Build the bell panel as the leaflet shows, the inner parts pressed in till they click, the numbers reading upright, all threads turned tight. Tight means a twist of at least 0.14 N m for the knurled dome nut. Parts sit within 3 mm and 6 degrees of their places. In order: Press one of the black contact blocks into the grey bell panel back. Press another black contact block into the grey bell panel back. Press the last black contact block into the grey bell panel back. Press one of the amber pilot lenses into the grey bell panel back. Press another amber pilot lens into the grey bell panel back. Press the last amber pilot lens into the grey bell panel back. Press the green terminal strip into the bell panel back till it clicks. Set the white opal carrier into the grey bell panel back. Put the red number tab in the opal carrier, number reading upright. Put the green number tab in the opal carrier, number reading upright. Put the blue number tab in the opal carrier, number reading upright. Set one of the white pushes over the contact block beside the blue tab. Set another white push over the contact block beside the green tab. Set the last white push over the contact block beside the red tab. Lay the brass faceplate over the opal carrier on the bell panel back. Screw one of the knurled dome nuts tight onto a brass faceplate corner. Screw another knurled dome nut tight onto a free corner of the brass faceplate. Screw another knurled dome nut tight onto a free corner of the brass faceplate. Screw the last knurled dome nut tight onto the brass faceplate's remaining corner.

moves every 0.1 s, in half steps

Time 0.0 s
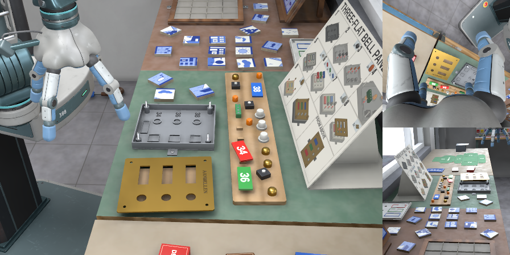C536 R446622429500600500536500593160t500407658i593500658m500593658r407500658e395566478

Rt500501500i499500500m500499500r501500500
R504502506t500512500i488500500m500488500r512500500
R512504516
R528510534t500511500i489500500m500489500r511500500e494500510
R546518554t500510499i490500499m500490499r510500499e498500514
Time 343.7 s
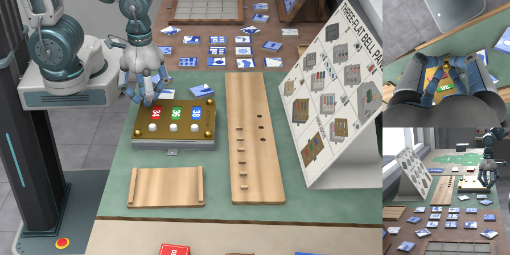C536 R466671510500600500591500541023t500479657i521500657m500521657r479500657e406567517

R500500500500380498500
R500500500500380500500
R500500500500378500500
R502500502500378500500
R500500502500380500500
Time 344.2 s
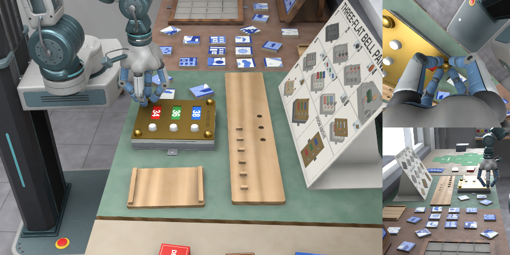C536 R466671510500600500503500600023t500479657i521500657m500521657r479500657e406567517

R500500500500380500500
R500500500500380498500
R500500500500380498500
R500500500500378500500
R500502500500386500500
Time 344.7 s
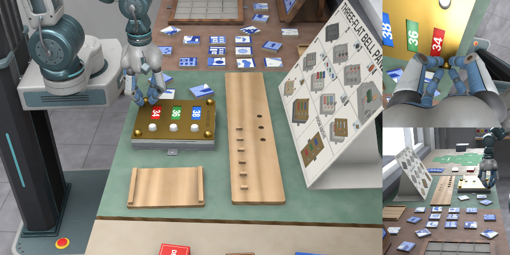C536 R466671510500600500412500547023t500479657i521500657m500521657r479500657e406567517

R500502500500430500500
R498500500500474500500
R500500500
hold
Rt500504500i496500500m500496500r504500500
hold
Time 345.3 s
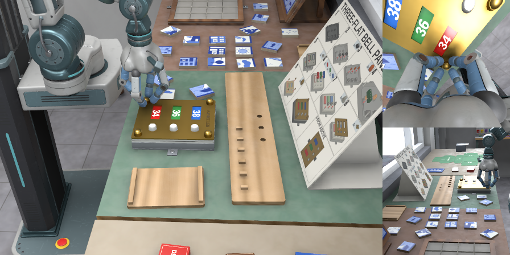C536 R466671510500600500404500527022t500480657i521500657m500521657r479500657e406567517

R500502500500502500500t500504500i496500500r504500500
R500502500500512500500i495500500m500496500r505500500
R500502500500528500500t500501500i499500500m500499500r501500500
R500502500500566500500t500503498i495500497m500495497r506500497
R500502500500602500500t500506497i490500495m500490495r510500495
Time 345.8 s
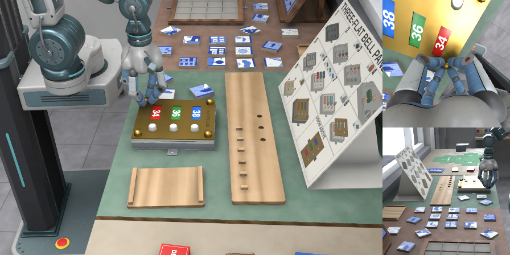C536 R466671510500600500413500550016t500483657i517500658m500517657r483500658e406567517

R500502500500618500500t500507496i488500494m500488494r512500494
R500500500500620500500m500490495
R500500500500622502500e506496498
R500502500500622502500t500505498
R500502500500620500500
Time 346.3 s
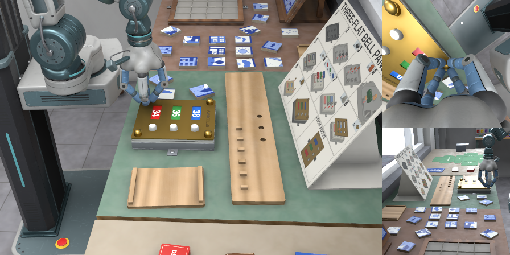C536 R466671510500600500506500600012t500484656i516500657m500516656r484500657e406567517

R500500500500620500500r511500494
R500502498500622500500
R500502500500622502500t500504498i491500495m500492496r509500495
R500500500500620502500t500502499i494500497m500495498r506500497
R500502500500620500500
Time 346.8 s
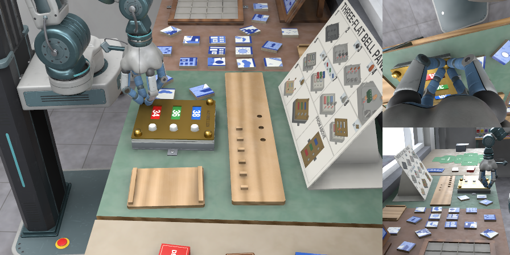C536 R466671510500600500592500538012t500484656i516500657m500516656r484500657e406567517

R500502500500620500500
R500500500500622500500
R500502500500622500500
R500502500500620500500
R500500500500620500500
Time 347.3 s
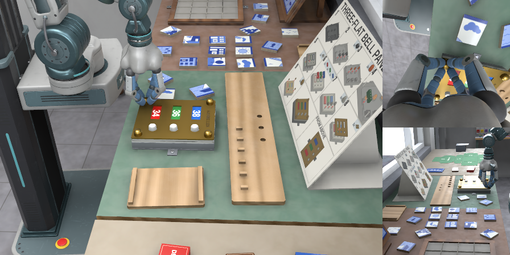C536 R466671510500600500575500434013t500484656i516500657m500516656r484500657e406567517

R500502500500620500500
R500502500500622500500e500500508
R500500500500622500500e502500510
R500500500500620500500e500500512
R500502500500620500500e500500512
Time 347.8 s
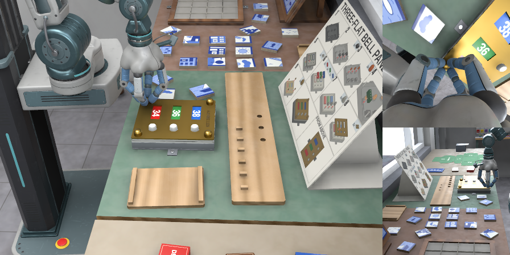C536 R466671510500600500473500404013t500484656i516500657m500516656r484500657e406568517

R500502500500620500500e500500514
R500500500498620500500e502498516
R500500500498622500500e502498516
R500502500498614500500e502498518
R500502500500572500500e502498520
